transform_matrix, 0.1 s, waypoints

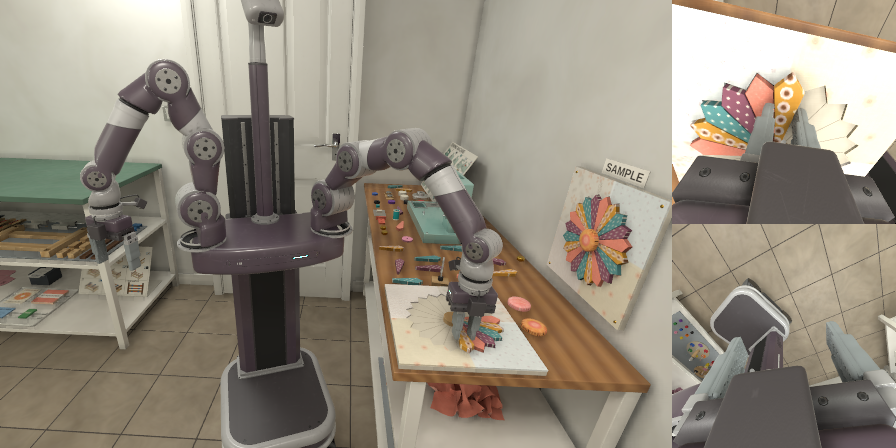R 93 -393 128, 0 0 -100, -56 -83 0, 94. L 478 390 38, 0 0 -100, -33 -95 0, 24. Base. Camera 1017 -108 576, -88 29 -38, 30 95 3
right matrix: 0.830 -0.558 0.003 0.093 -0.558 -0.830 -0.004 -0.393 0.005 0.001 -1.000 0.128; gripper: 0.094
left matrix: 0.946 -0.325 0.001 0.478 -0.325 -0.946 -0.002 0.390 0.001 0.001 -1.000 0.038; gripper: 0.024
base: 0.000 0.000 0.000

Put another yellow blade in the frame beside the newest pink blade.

right matrix: 0.830 -0.558 0.004 0.093 -0.558 -0.830 -0.004 -0.393 0.006 0.001 -1.000 0.128
left matrix: 0.947 -0.321 -0.004 0.474 -0.321 -0.947 0.007 0.391 -0.006 -0.005 -1.000 0.037; gripper: 0.018
